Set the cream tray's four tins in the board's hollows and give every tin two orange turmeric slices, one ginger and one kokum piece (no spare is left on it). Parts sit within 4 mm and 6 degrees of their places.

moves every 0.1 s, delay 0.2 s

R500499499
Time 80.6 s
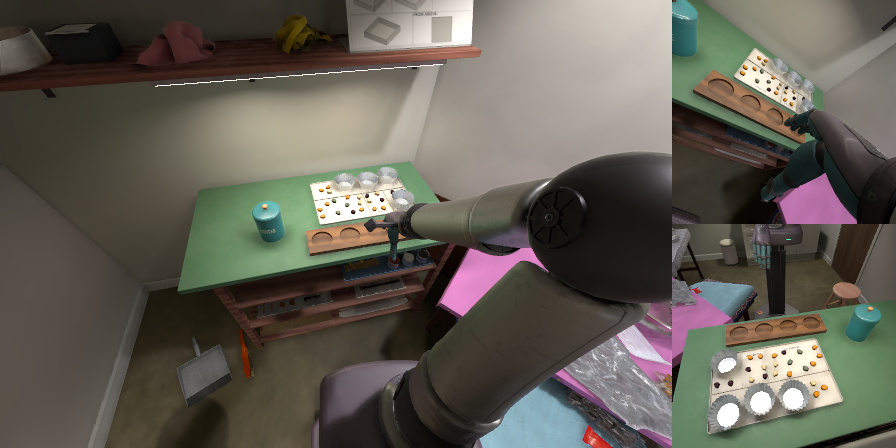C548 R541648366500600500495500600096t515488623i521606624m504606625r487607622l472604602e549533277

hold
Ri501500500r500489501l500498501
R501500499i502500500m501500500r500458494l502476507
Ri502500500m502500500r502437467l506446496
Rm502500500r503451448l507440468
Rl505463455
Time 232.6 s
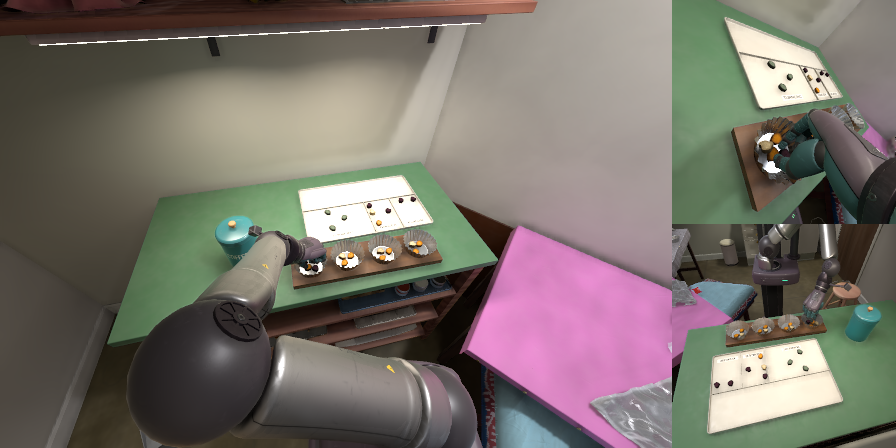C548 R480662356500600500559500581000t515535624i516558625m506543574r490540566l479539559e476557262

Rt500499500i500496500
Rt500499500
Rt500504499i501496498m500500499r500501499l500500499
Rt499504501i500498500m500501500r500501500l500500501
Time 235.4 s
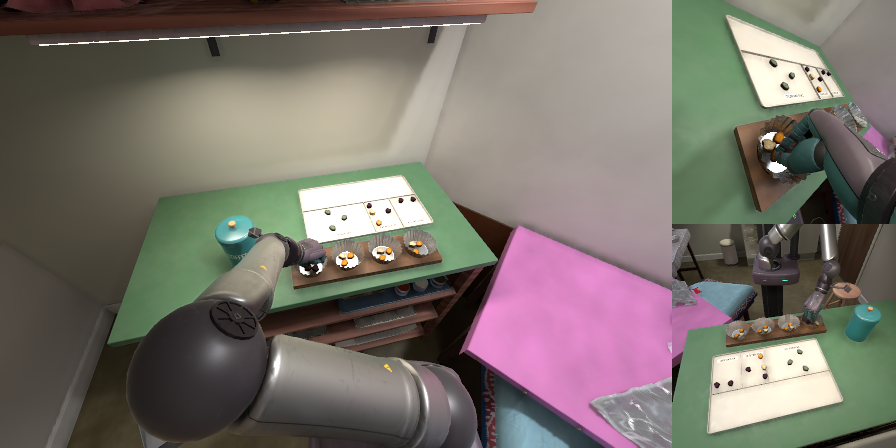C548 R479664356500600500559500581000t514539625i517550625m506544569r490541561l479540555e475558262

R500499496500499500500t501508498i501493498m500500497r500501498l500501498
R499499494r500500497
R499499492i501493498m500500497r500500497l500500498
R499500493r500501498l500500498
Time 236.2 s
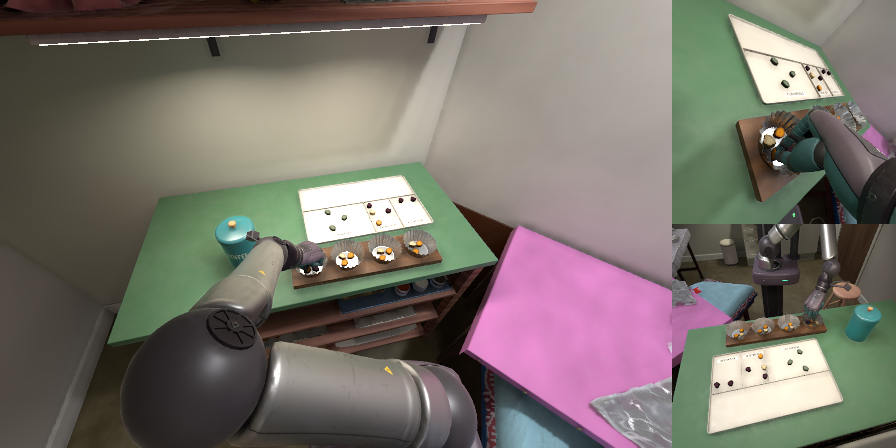C548 R479664353500600500559500581000t515541625i517552626m506544567r490542560l478540554e475558260

Rt501506498i500495498m500500501r500500501l500500501
Rt501505498r500499501
Rm500500502
Rm500500501
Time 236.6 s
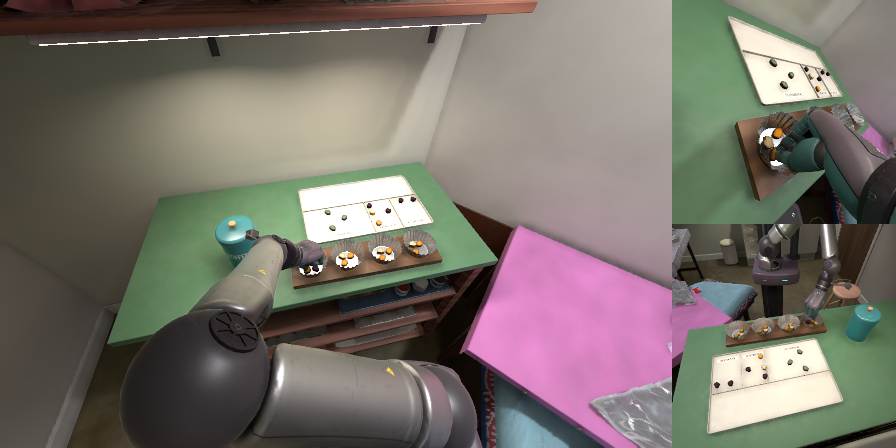C548 R479662353500600500559500581000t514541625i517552626m506544567r490542560l478540554e476557260

hold
R501496500t501504499i501496499
R501485500t500497500i500503501m500500502r500500502l501500502
R503473502t500487500i499514501m500500504r500500503l501499504
R510464508500499500500t500482500i498519501m500500505r500501503
R521464517500498500500i498516500r500500502
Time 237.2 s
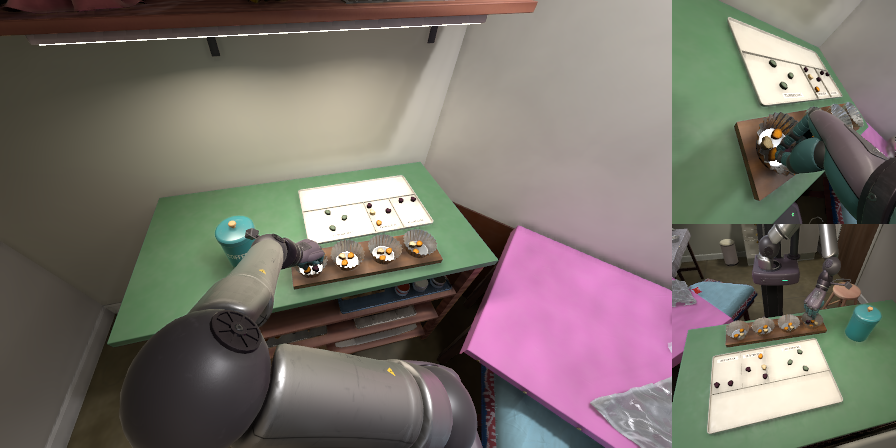C548 R479661353500600500559500581000t514540624i517553626m506543569r490541561l478540555e477556259

R535474530500496500500i499507499r500500502l500500501
R547487541500495500500i500502499l500500501
R555496548500494500500r500499501
R559501552500494500500
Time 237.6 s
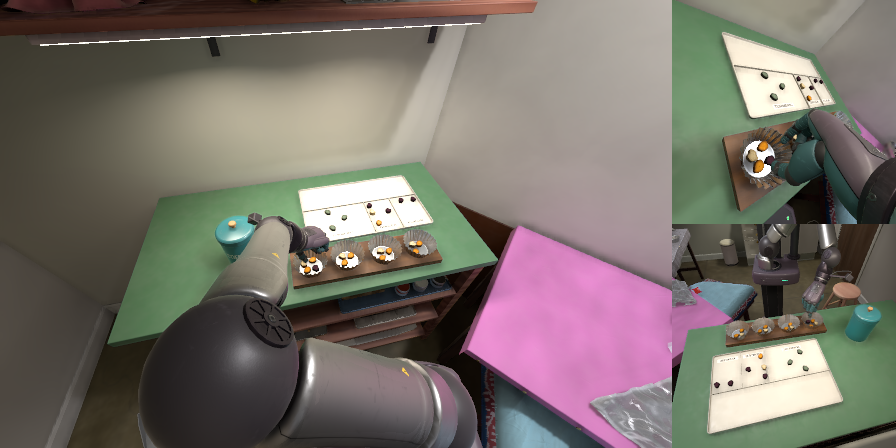C548 R482651357500600500557500582018t514524624i515570627m506544574r490541564l479539559e483550261

R560501553501493500500t501501500
R561502553501493500500
R560502553501493500500
R561502553501494500500
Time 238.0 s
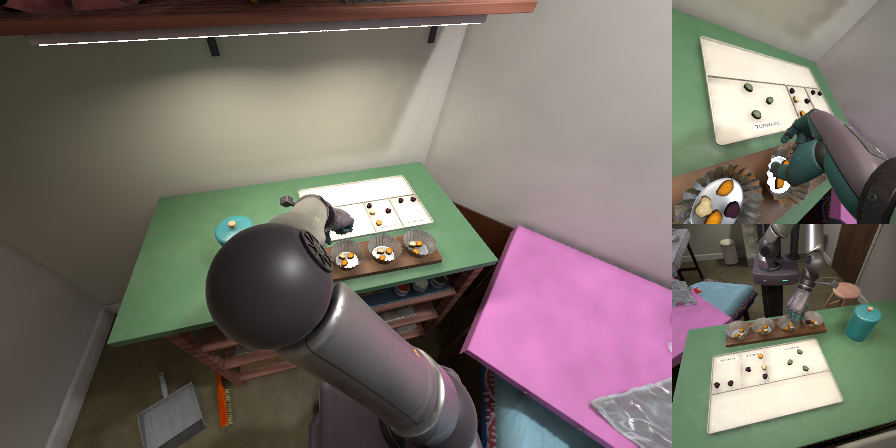C548 R501650374500600499551501586019t515523624i515571626m506544574r490540566l479539560e490547277

R561502553501494500500
R562502553501494500500
R562502552501493500500
R561503552501493501500
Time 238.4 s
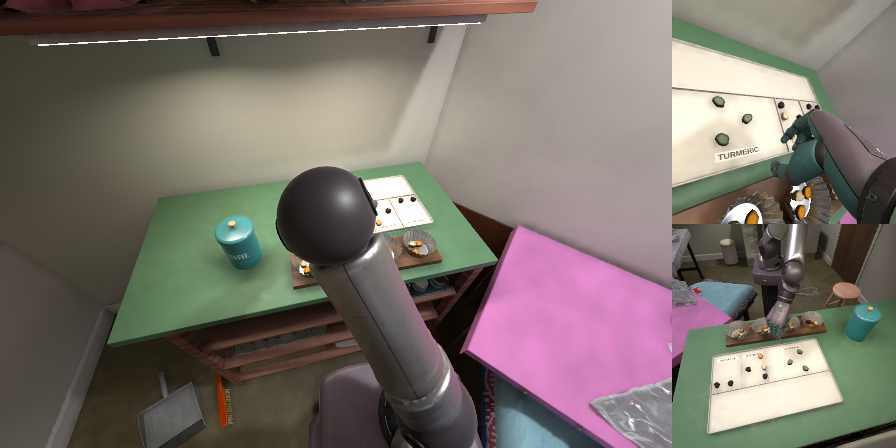C548 R520651392500600499544500590019t515523624i515571626m506544574r490540566l479539560e501547295

R558505549501494501500
R553509544501495501500
R540515533501496500500
R528518522
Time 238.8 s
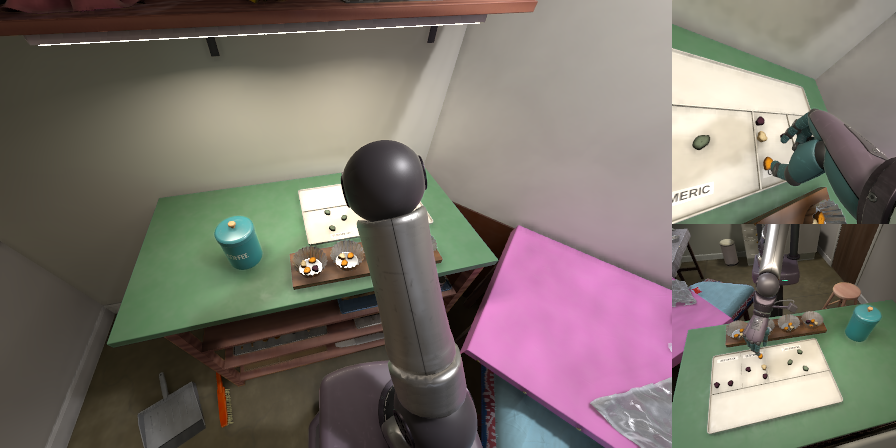C548 R539653409500600499537500593019t515523624i515571626m506544574r490540566l479539560e518550311

hold
R507507504
hold
hold
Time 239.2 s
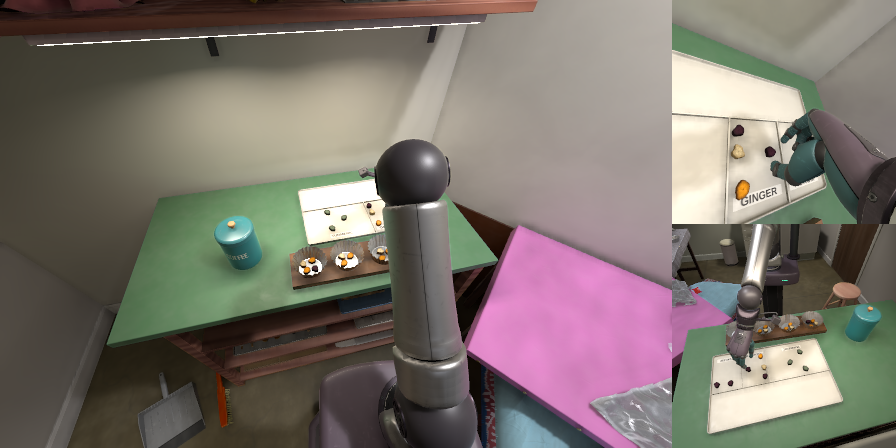C548 R549658418500600500534500594019t515523624i515571626m506544574r490540566l479539560e527555320

hold
R501507501
R502515503
R502521505
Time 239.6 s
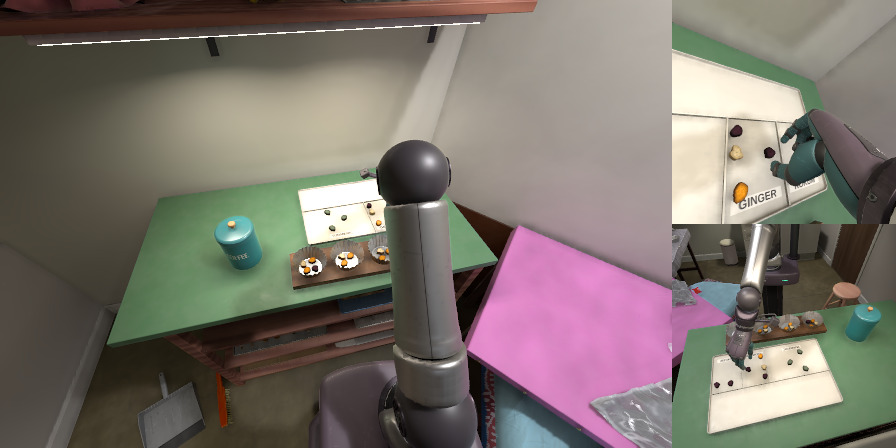C548 R550658418500600500534500594019t515523624i515571626m506544574r490540566l479539560e528555321

R502522505
R502520503
R501516500t500505500i500494500
R501511499
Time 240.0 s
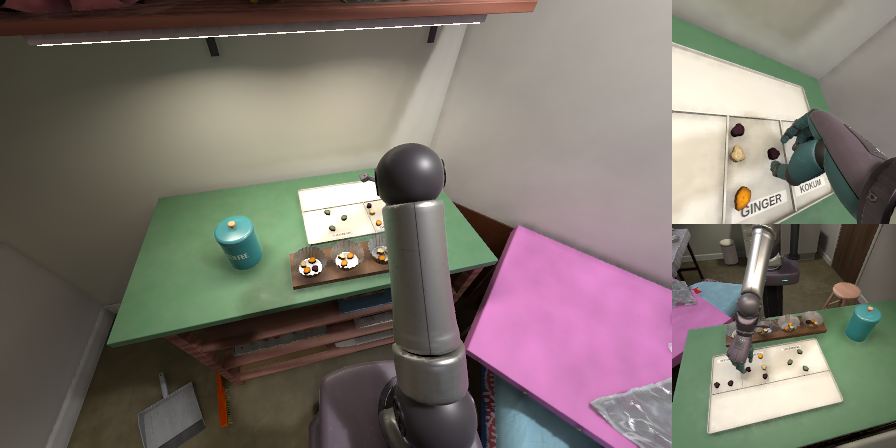C548 R550664420500600500534500594019t515523624i515571626m506544574r490540566l479539560e528559324

R500507499t500505500i500494500
Rt500504500i501494500
Rt500504500i501494500
Rt500504500i501493500
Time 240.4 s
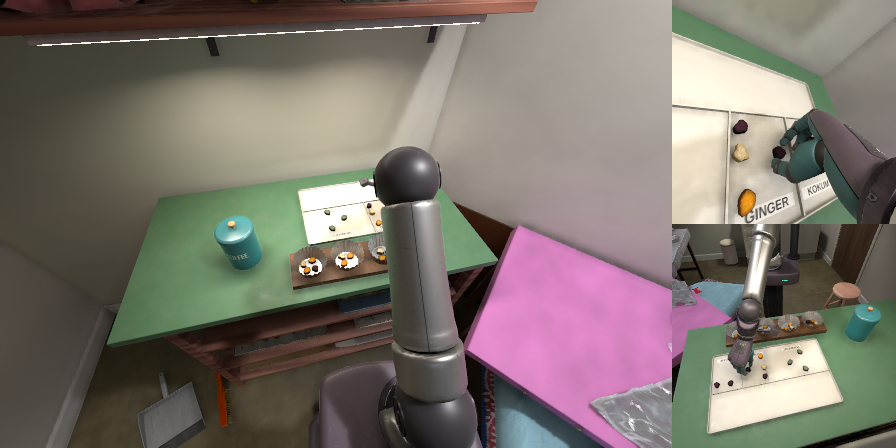C548 R550668420500600500534500594011t515528624i515566626m506544574r490540566l479539560e528561326

Rt500502499i500495498
Rt500505498i501491497m500500498r500500498l500500498
Rm500500497r500500497
R501494498t500507499i501491498m500500497l501500497
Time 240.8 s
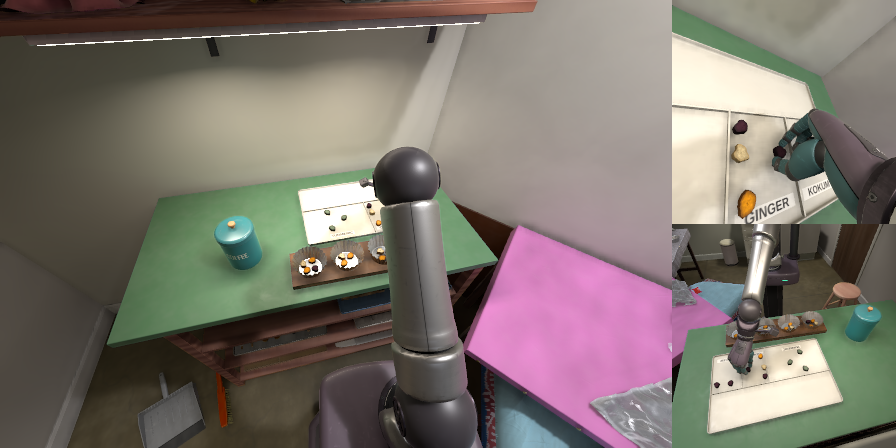C548 R550669421500600501534499594008t515530625i515563627m506544574r490540566l479539560e528561326

R500483498t501507499m500500497r500500497
R499469496t501507499i501493498m500500497r500500497l501501498
R495457491500501500500
R488456479500502500500m500500497r499501498l500501498
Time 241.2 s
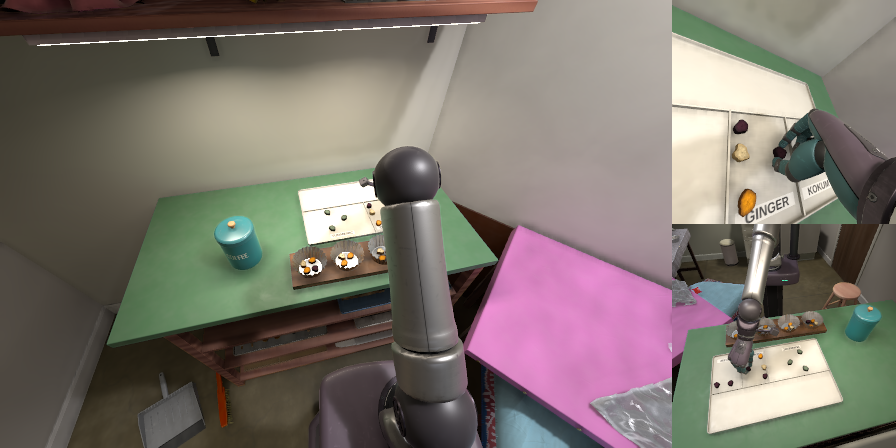C548 R550667420500600500534500594007t515530625i515561626m507544571r490540562l479539556e528560325

R478463463500504500500
R469474449500506500500
R463483439500508500500
R460489434499508500500
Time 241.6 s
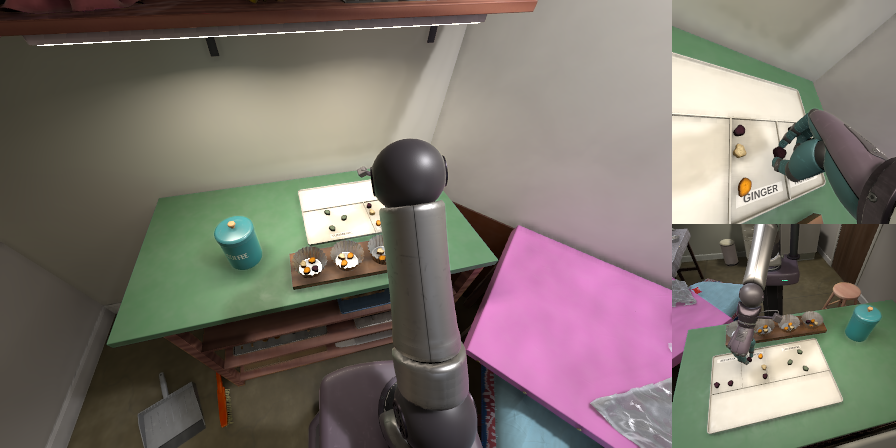C548 R547655415500600500536500593008t515530625i516561626m507544567r490541560l479540554e524552316

R459492432499509501500
R459493431499509501500
R459493431500509500500
R460494431500508500500
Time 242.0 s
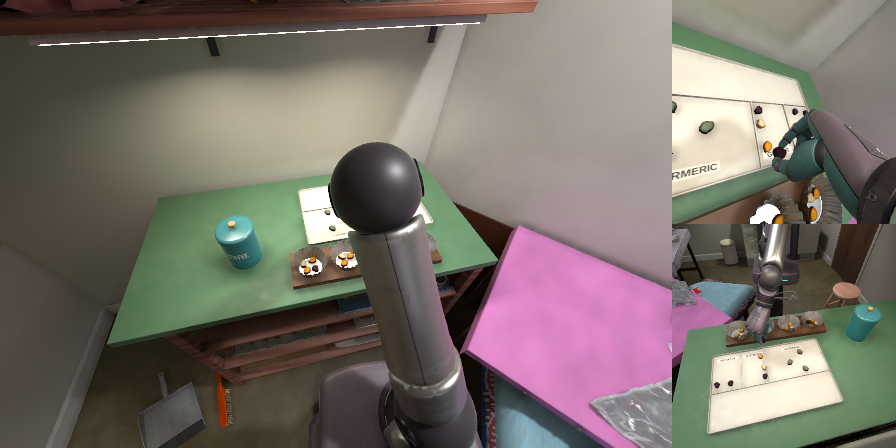C548 R534650395500600500544500590007t515530625i516561626m507544567r490541560l479540554e510545300

R461496433500508500500
R466502440499507500500
R473512453499506500500
R483522469
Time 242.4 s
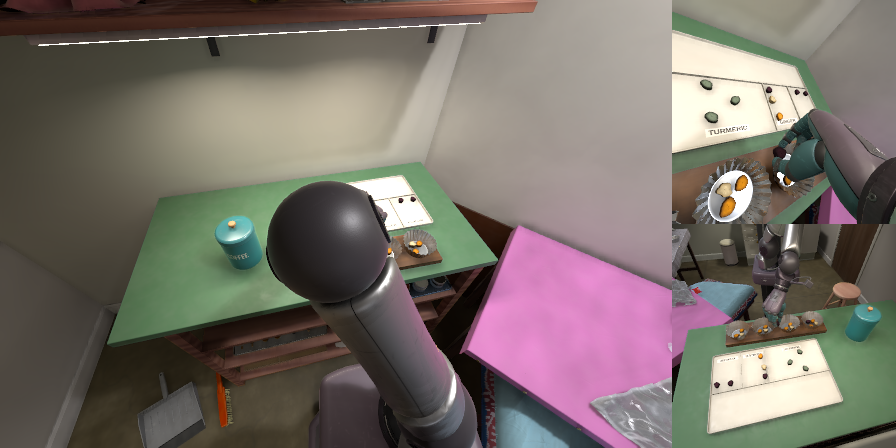C548 R523648376500600501551500586007t515530625i516561626m507544567r490541560l479540554e499542279

R491528483
R497530493500501500500
R500528497
R500525499
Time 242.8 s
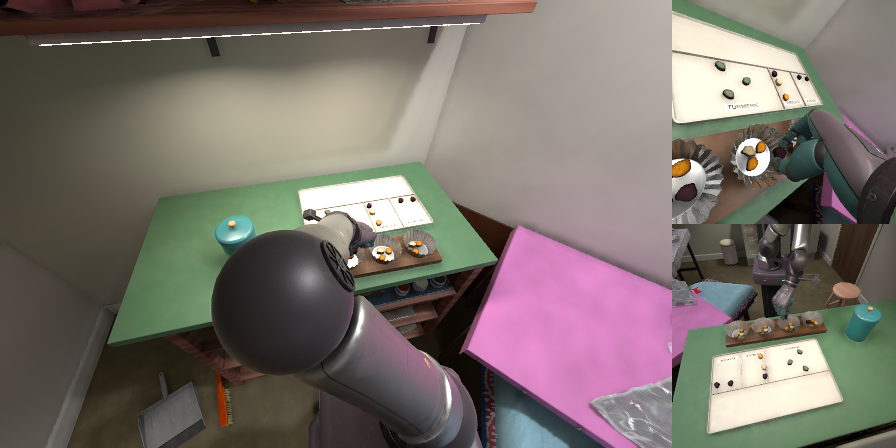C548 R514654361500600500556500583007t515530625i516561626m507544567r490541560l479540554e492545270

R501520499
R501515499
R501510499
R501506499t501504499i500497499
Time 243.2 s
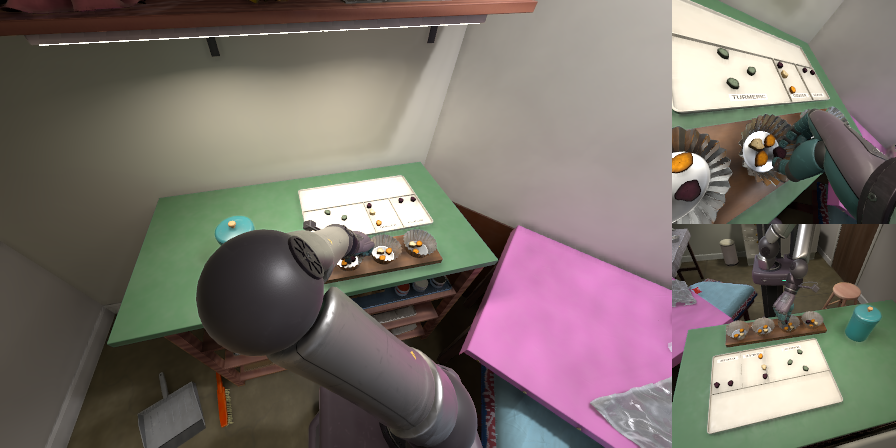C548 R514662361500600500557500582007t515530625i516561626m507544567r490541560l479540554e486549274

Rt501500500i500499500
Rt500498500i500502500
Rt500496500i500504500
Rt500495500i500506500m500500502r500500502l500500501
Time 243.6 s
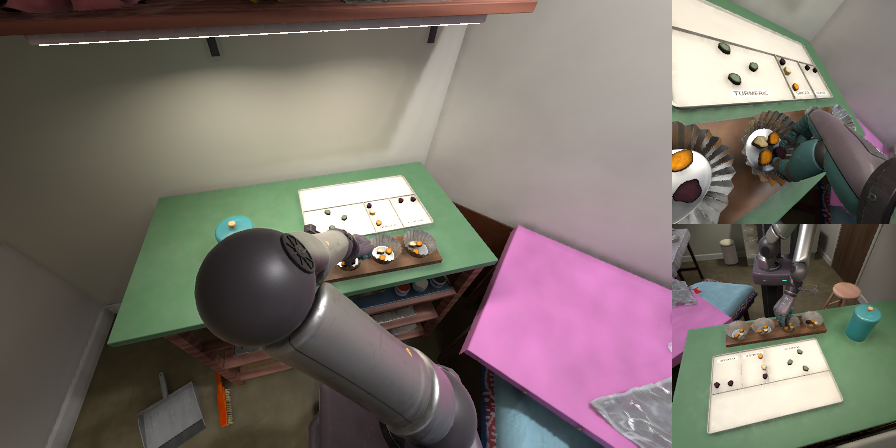C548 R514665361500600500557500582008t515529625i515562626m507544567r490541560l479540554e485551276

Rt500498500m500499503r500500504
Rt500501500i500502500m500498504r500500504l500500503
Rm500499504r500500504
Rr500500502
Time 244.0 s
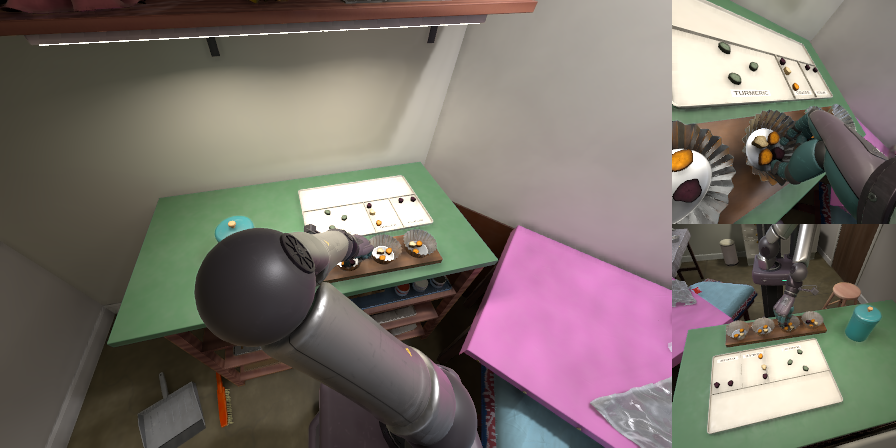C548 R514665360500600500557500582015t515525625i515567626m507544569r490541561l478540555e485551276

Rr500500502l500500502
Rm500501502
hold
Rl501499501
hold
R501498499t500497499i500503499
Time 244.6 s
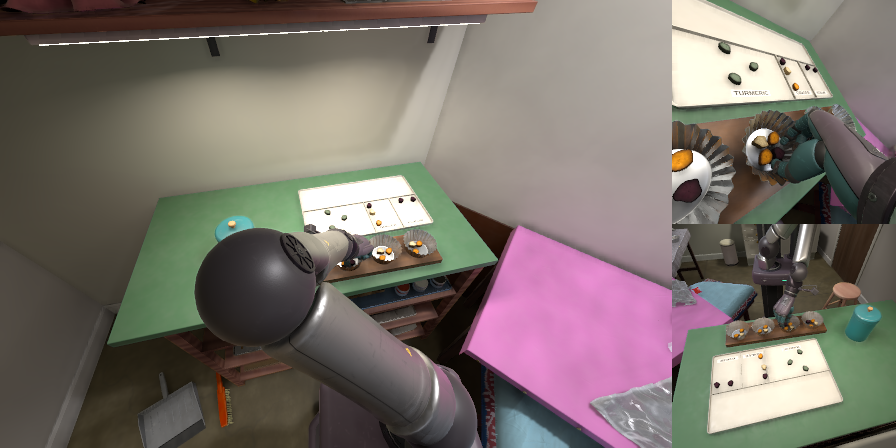C548 R514665361500600500557500582014t515526625i515568626m507543573r490541566l478540559e485551276

R501487499
R502473500t500497500
R505460506500501500500
R511456514500504500500
R522465530500508500500
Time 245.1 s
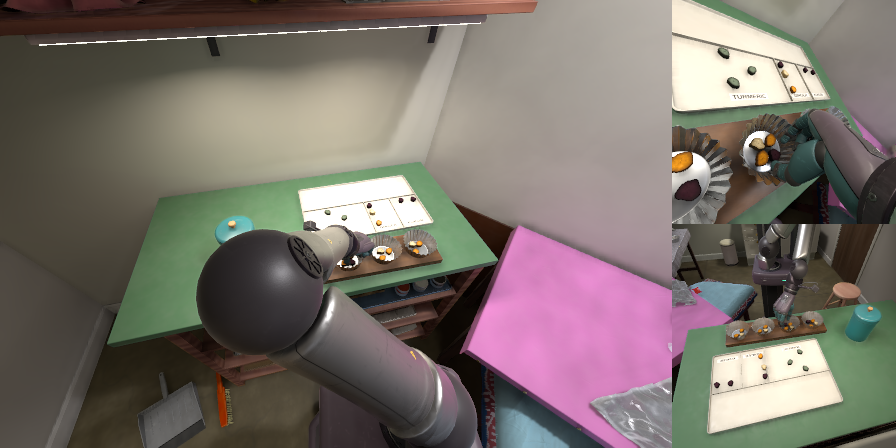C548 R514660361500600500557500582018t515523624i516570625m507543574r490540566l479539559e487549274

R533478546500512500500
R541491559500515500500
R547498567500517500500
R549502570500518500500
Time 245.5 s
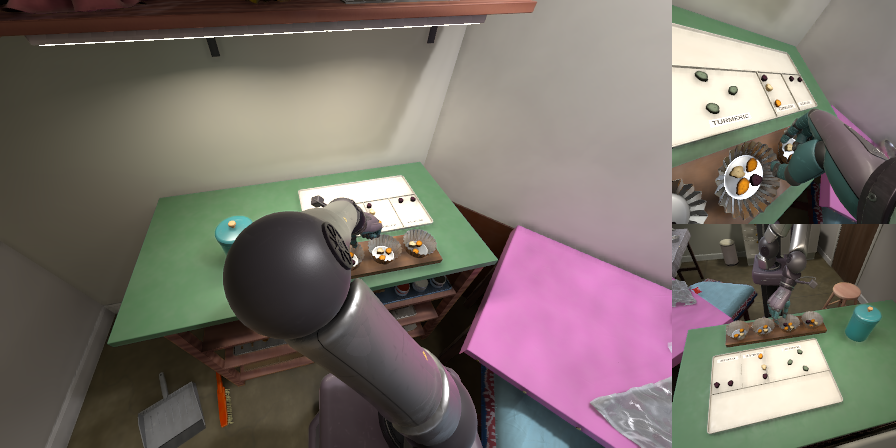C548 R520650371500600500564500577019t515523625i516570625m507543574r490540566l479539559e492545276

R550503571500518500500
R550504570501518500500
R551504570501518500500
R551504570501518500500
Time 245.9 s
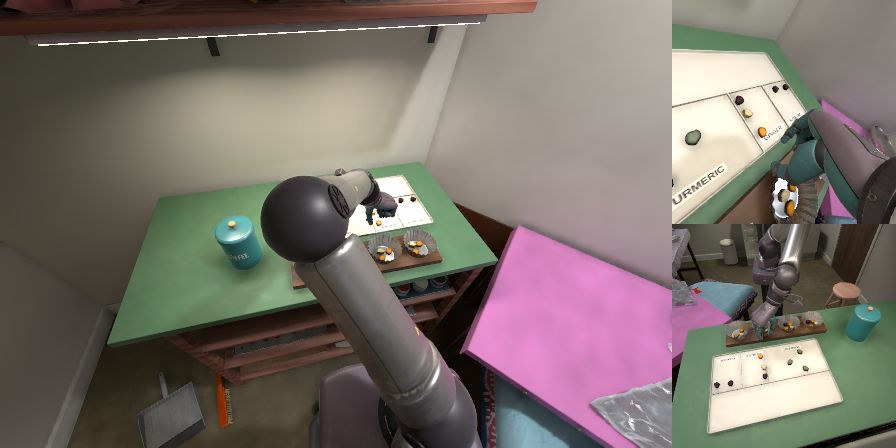C548 R534650391500600499576500565019t515523625i516570625m507543574r490540566l479539559e493553298

R550504570501518500500
R548506568501517500500
R545509563501516500500
R536515549501512500500
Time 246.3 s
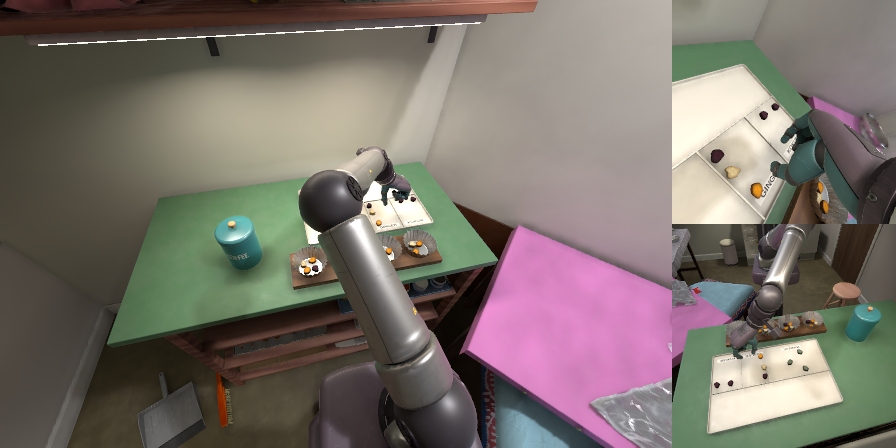C548 R551652417500600499589500545019t515523625i516570625m507543574r490540566l479539559e499567320

R525519535501509501500
R514515519
hold
hold
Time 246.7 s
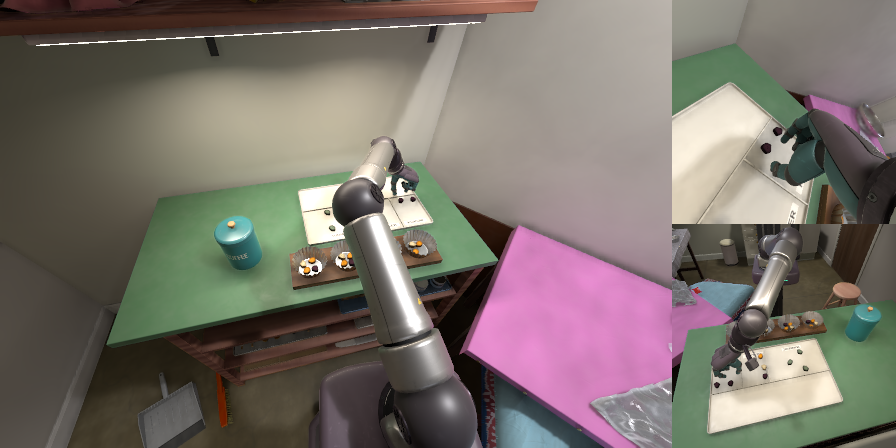C548 R562657433500600499595500533019t515523625i516570625m507543574r490540566l479539559e511584336

hold
R500500500
hold
R501504500
R503511500
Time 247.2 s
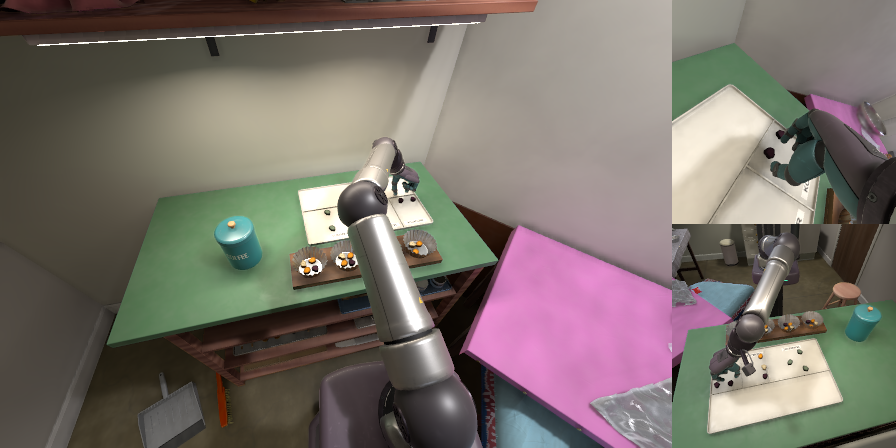C548 R563658434500600500595500531019t515523625i516570625m507543574r490540566l479539559e514588339

R505518501
R506521501
R505521500
R504518499
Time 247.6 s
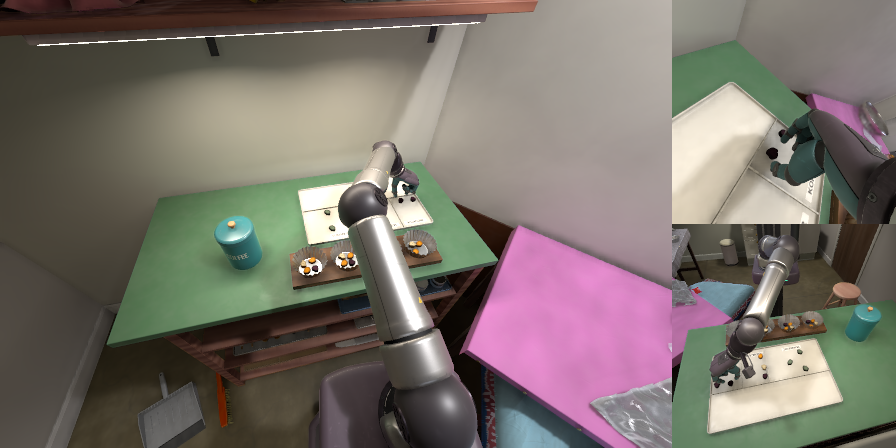C548 R564662435500600500595500532019t515523625i516570625m507543574r490540566l479539559e514589340

R502514499t500506500i499497501
R501510499
R501506499t500506500i500495500
Rt500505500i501493500
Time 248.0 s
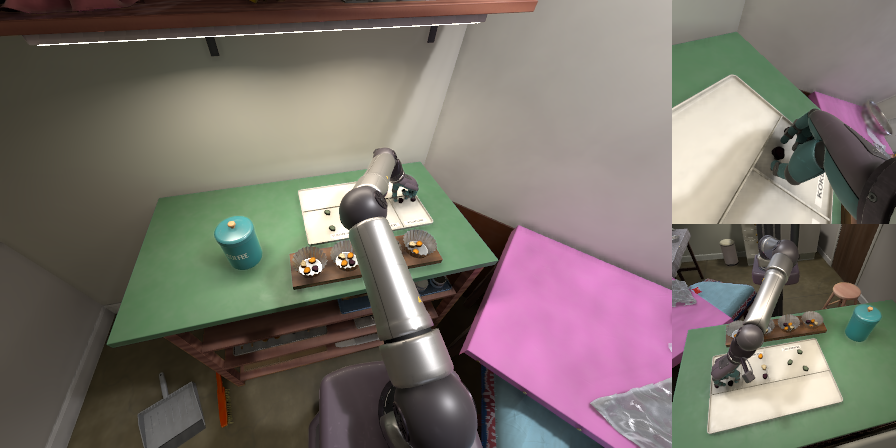C548 R565667435500600500595500532017t515524625i515570625m507543574r490540566l479539559e515593341

Rt500504500i501493500
Rt500505500i501492500
Rt500501499i501494498
Rt500506498i501491497m500500499r500500498l500500499
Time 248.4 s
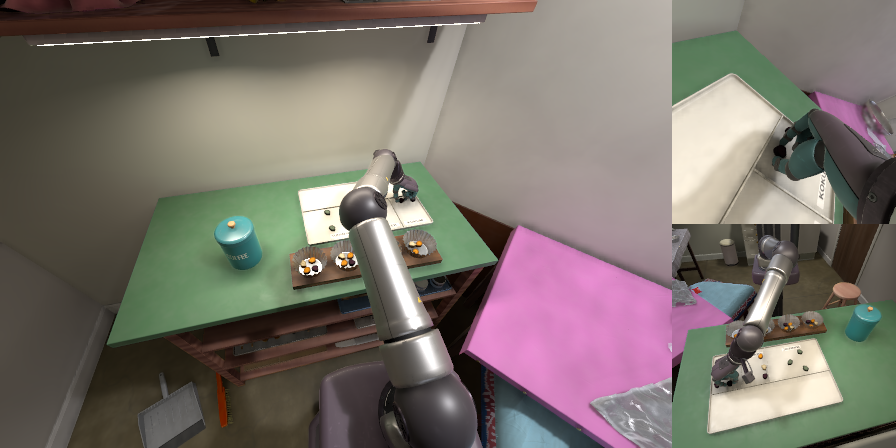C548 R565669435500600500595500531008t515531625i515566627m507543574r490540566l479539559e515593341

R499499499i501491497m500500497r500500497l500500497
R499488499
R499475497m500500497r500500497l501500498
R498461491500498500500m500500497r500500497l501501498
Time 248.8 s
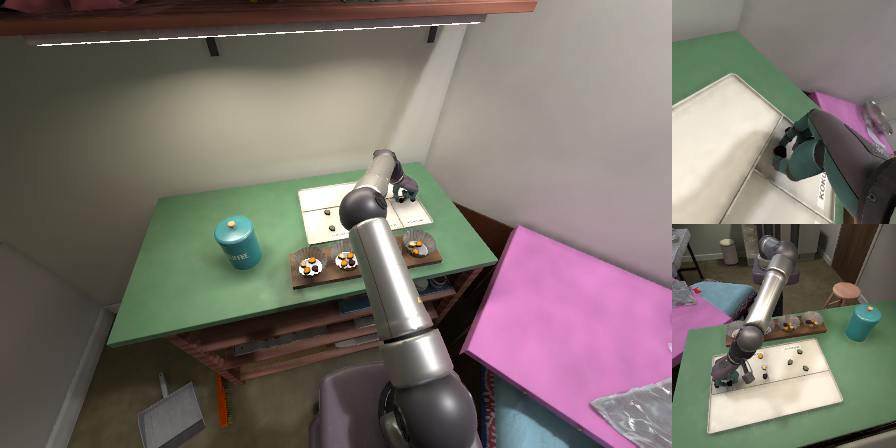C548 R565669435500600500595500531007t515531624i515564626m507543572r490540564l479539557e515593341

R496455482500496500500m500500497l500501498
R490459465500492500500t501505499i501494499m500500497r500501498
R484469448500489500500i501495499
R480481433500485500500
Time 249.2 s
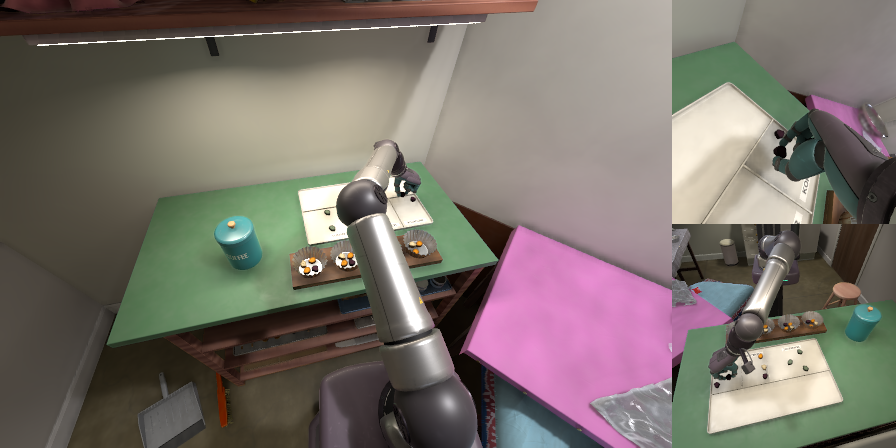C548 R564657432500600500594500534007t515531624i515563626m507544568r490540561l479540555e513586338

R478489425499483500500m499500500
R477493420499482500500
R477495419499482500500
R477495419499482500500t500506498i500494498
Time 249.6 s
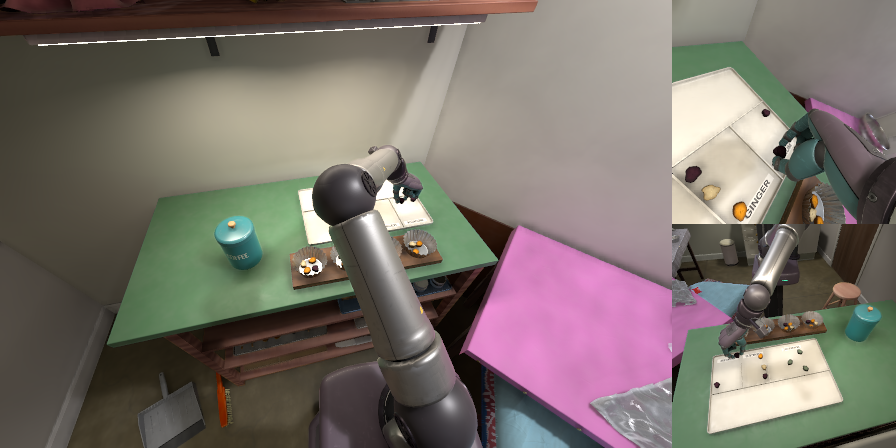C548 R559651415500600501588500547007t515531625i516564626m507544567r490541560l478540554e504566322

R477496419499483500500i500493498
R478497421499483500500
R479501424499484500500t501506499m500500499r500501499l500500499
R483510437499486500500
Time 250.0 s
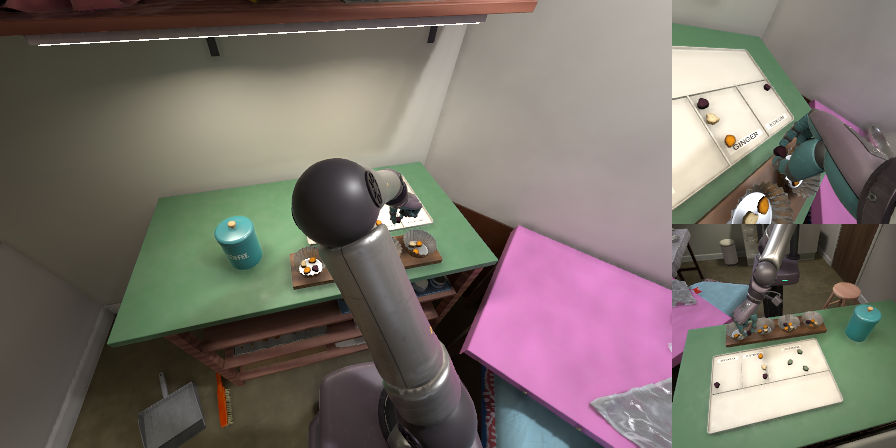C548 R550648386500600501576499565007t515531624i515563626m506544567r490541560l478540554e501549301

R487519453499490501500
R493526472499494501500
R497528486
R500527495500499500500
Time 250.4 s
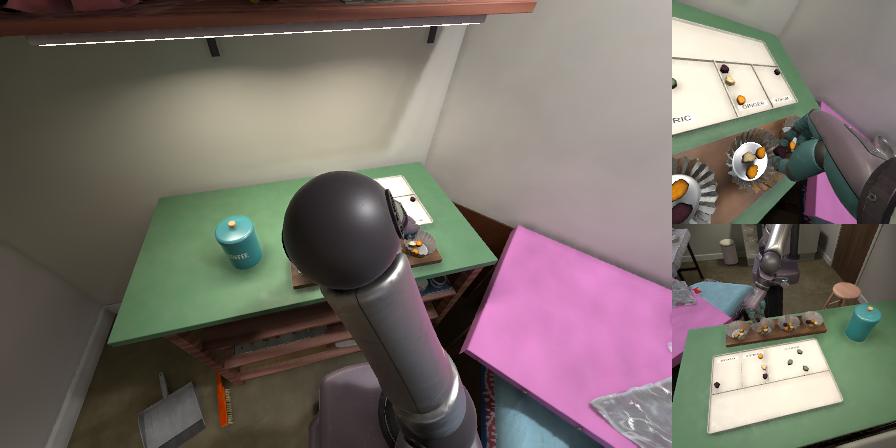C548 R545651369500600500566499575007t515531625i515563626m506544566r490542559l478540554e503541284

R500524498
R501520499
R501516499
R501511499
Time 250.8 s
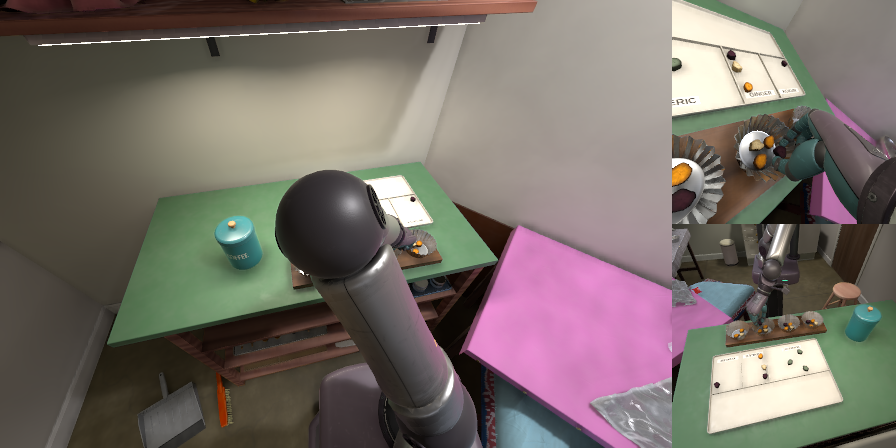C548 R544660365500600500564500577007t515531625i515563626m506544566r490542559l478540554e500544288

R500507500
R499504500
R498502502
R497501503
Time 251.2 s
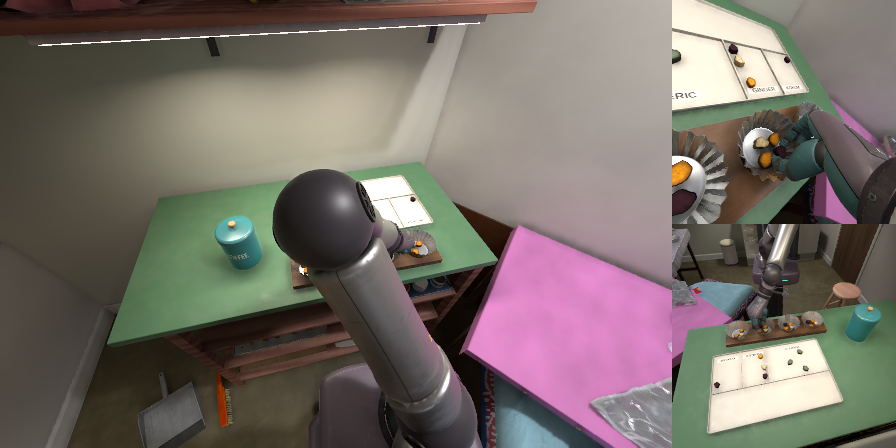C548 R544664365500600500564500577007t515531625i515563626m506544566r490542559l478540554e498546292

R497500503
R498500502
hold
R501502499
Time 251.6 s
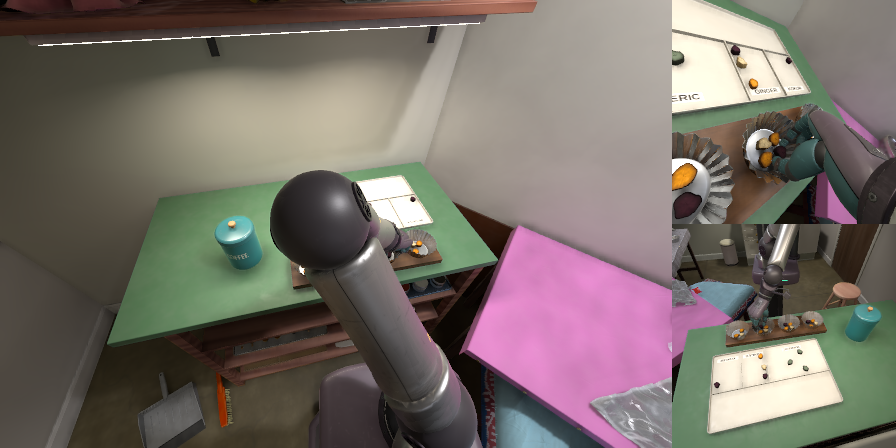C548 R542664366500600500564500577007t516531625i515563626m506544566r490542559l478540554e497547292

R503503498
R503504497
R503504497t500505498i501496499
Rt500502500i500499500
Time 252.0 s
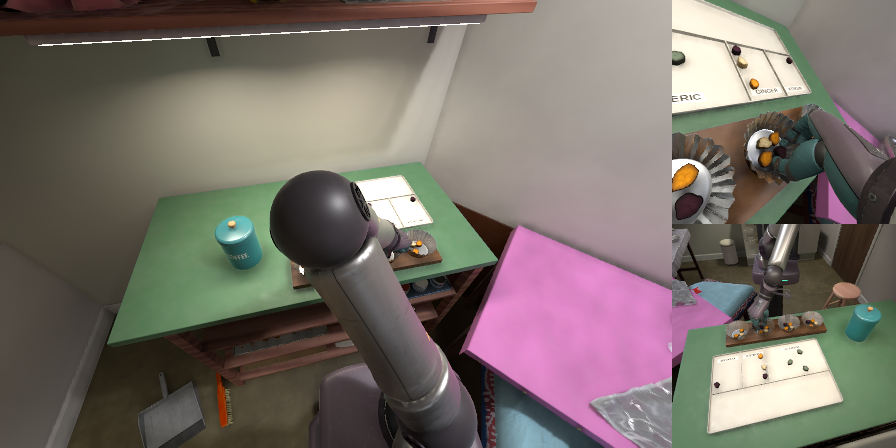C548 R542665367500600500564500577007t516530625i515563626m506544566r490542559l478540554e497547293

Rt500499500i500501500
R501500499t500497500i499503500
Rt500496500i500504500
hold
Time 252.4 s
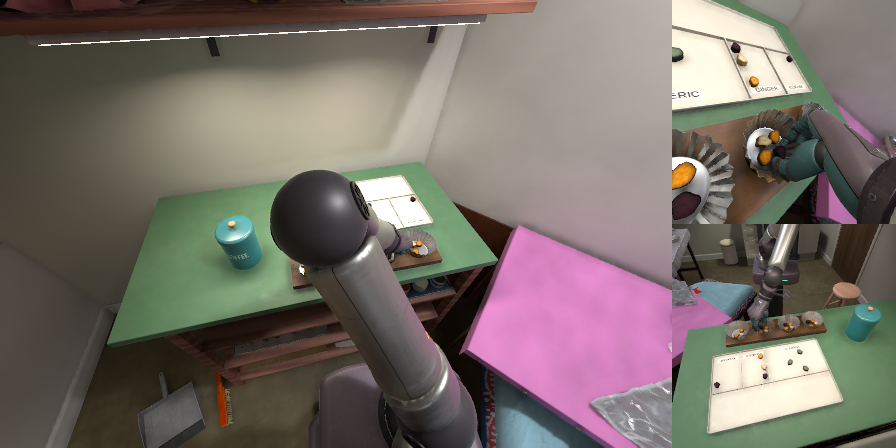C548 R543666366500600500564500577009t515529625i515564626m506544566r490542559l478540554e497548293

Rm500500502r500500502l500500502
Rm500499503
Rm500499503
Rm500500502r500500502l500500501
Rm500501502
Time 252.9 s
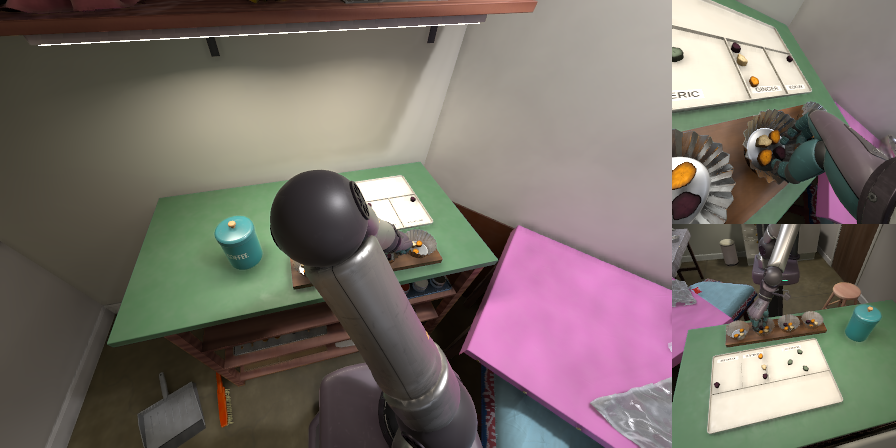C548 R543666366500600500564500577014t515526625i515568626m506543567r490542560l478540555e497548293

Rr500499501
Rr500499501l501499501
Rm500500501l501499502
Rm500500502r500500502
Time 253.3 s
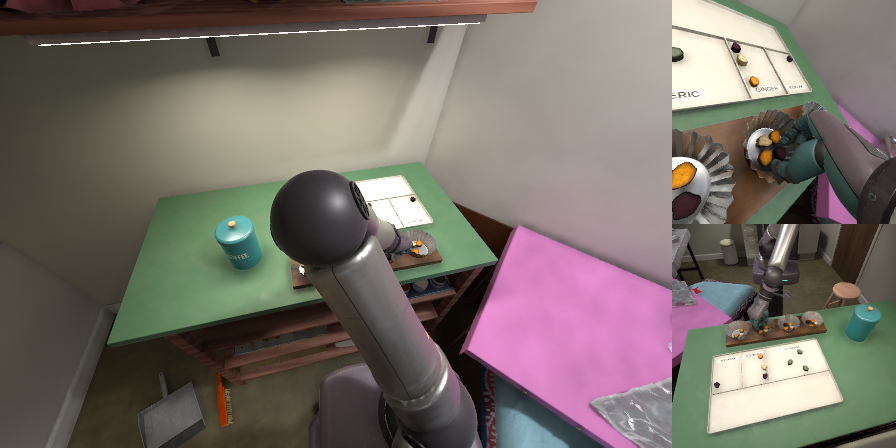C548 R543666366500600500564500577015t515526625i515568626m506543571r490541563l478540556e497548293

R501493499r500499502
R501482499l500500501
R502469501t500498500i500501500m500500501
R504459504500499500500m500500502r500500501l500500501
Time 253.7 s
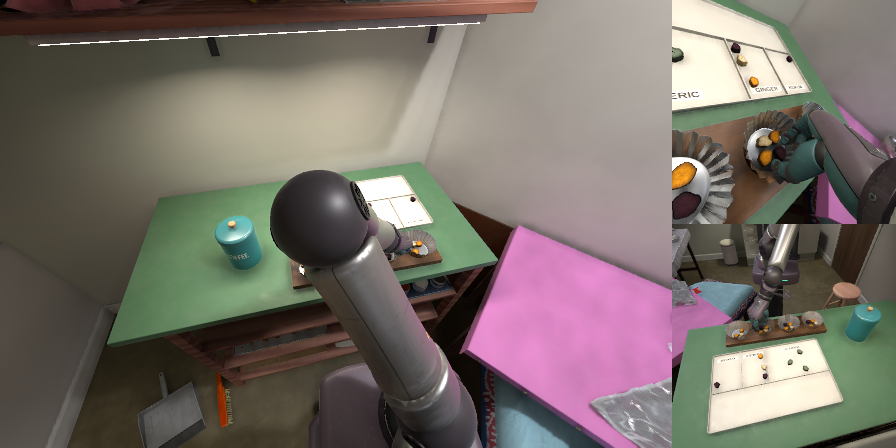C548 R543666366500600500564500577015t515526625i515568626m506543572r490541565l479539558e497548293

R509459514500497500500
R516467529500494500500
R524479544500492500500
R530490556500490500500
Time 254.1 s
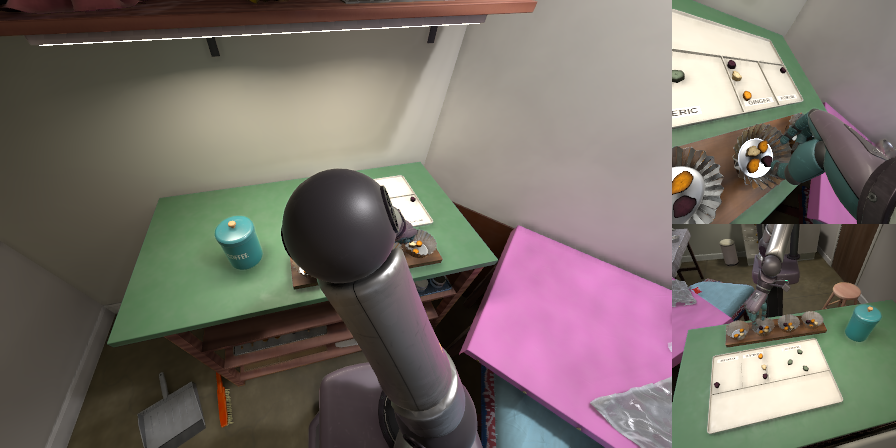C548 R544655368500600500563500578017t515524625i515569626m506543574r490540566l478539559e502542286

R533497563500489500500
R535501567500488500500
R536503569501487501500
R537503570501487501500
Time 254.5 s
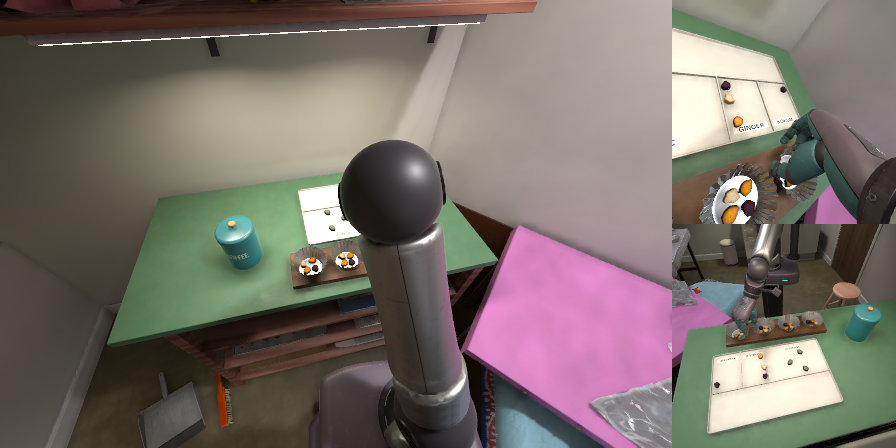C548 R551650384501600499555500584017t515524625i515570626m506543574r490540566l478539559e515541296

R538503570501487501500
R537503570501487501500
R536505568501487501500
R534508565501488500500
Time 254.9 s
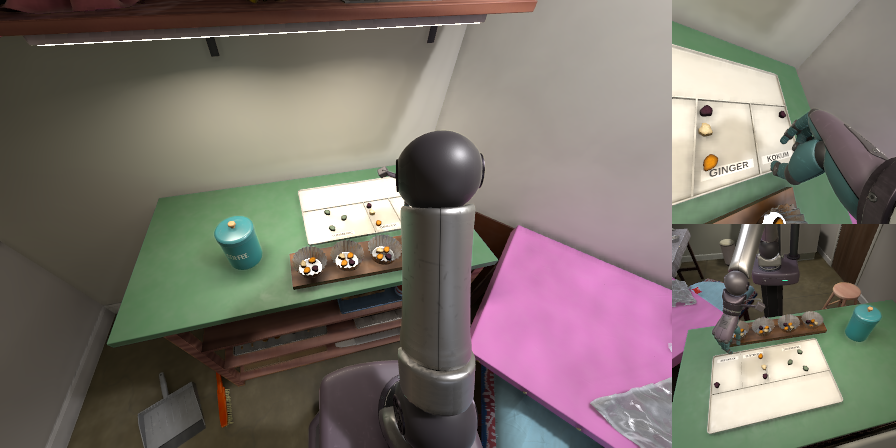C548 R564651410500600499541501591017t515524625i515570626m506543574r490540566l478539559e532547312

R530513556501490500500
R522518541501493500500
R513519526501495501500
R506514513
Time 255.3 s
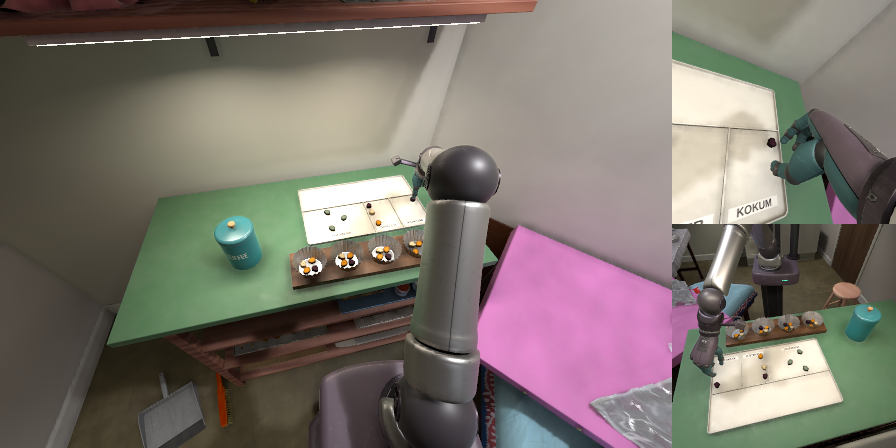C548 R574654430500600499528501596017t515524625i515570626m506543574r490540566l478539559e548560325

hold
hold
hold
hold
